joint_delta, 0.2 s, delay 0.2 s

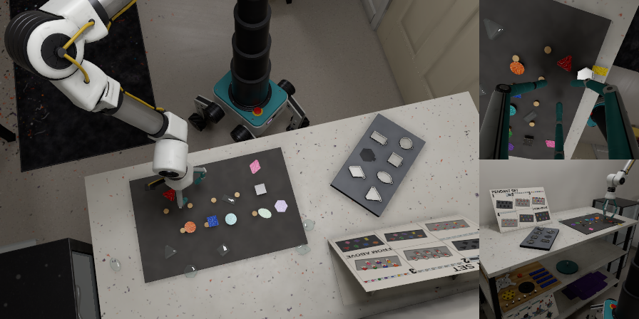R joints -5 102 -58 119 62 -30 -91, 222 -557 60, -2 1 -100, -64 76 2, 57, tips 0 -35 199, 30 17 200, -30 18 200. Torso joints 531. Base. Camera 544 -661 1242, -21 22 -95, 74 67 -1

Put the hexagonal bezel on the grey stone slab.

R524524404520421550751499t500500500i500500500m500500500 B500500500
